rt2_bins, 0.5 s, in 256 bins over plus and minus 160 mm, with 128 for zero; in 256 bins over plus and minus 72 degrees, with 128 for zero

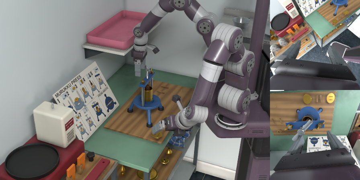R 412 -341 314, 1 0 -100, 29 96 0, 79. L 328 242 350, 40 -55 -73, -91 -31 -26, 94. Base. Camera 473 1497 1269, -2 -86 -50, -100 2 0

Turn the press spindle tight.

0 82 147 126 128 128 136 38 127 127 128 128 128 128 0 128 128 128
